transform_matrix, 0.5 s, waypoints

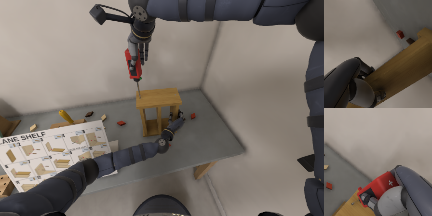R 558 97 455, 0 6 -100, 94 35 2, 26, tips 39 30 120, 15 74 125, 3 68 124, -12 61 120, -28 68 109. L 576 -74 141, 99 15 1, -15 99 1, 10, tips 15 -33 124, 20 -58 125, 4 -58 125, -12 -58 122, -29 -57 109. Base. Head 0 47. Camera 127 -2 671, 68 0 -73, 0 -100 0
right matrix: -0.349 0.937 0.001 0.558 0.935 0.348 0.064 0.097 0.059 0.024 -0.998 0.455; gripper: 0.026; thumb: 0.039 0.030 0.120; index: 0.015 0.074 0.125; middle: 0.003 0.068 0.124; ring: -0.012 0.061 0.120; little: -0.028 0.068 0.109
left matrix: 0.004 -0.147 0.989 0.576 0.009 0.989 0.147 -0.074 -1.000 0.009 0.005 0.141; gripper: 0.010; thumb: 0.015 -0.033 0.124; index: 0.020 -0.058 0.125; middle: 0.004 -0.058 0.125; ring: -0.012 -0.058 0.122; little: -0.029 -0.057 0.109
base: 0.000 0.000 0.000
head: 0.000 0.821

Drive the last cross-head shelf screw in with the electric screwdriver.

right matrix: -0.344 0.939 -0.018 0.558 0.938 0.344 0.047 0.097 0.050 0.000 -0.999 0.438; gripper: 0.011; thumb: 0.028 0.076 0.092; index: 0.020 0.038 0.111; middle: 0.005 0.054 0.119; ring: -0.012 0.060 0.120
left matrix: 0.006 -0.145 0.989 0.577 -0.001 0.989 0.145 -0.073 -1.000 -0.002 0.006 0.141; gripper: 0.000; thumb: 0.018 -0.067 0.109; index: 0.020 -0.040 0.118; middle: 0.005 -0.050 0.121; ring: -0.012 -0.055 0.120; little: -0.026 -0.052 0.108
